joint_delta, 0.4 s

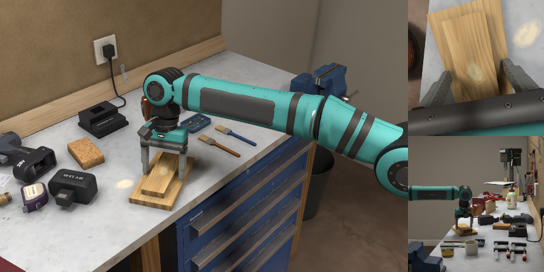R joints -15 32 61 12 90 77, 913 280 36, -10 18 -98, 89 46 0, 86. Camera 256 836 726, 56 -61 -56, -73 -68 1

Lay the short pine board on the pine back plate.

R500494448500557512500
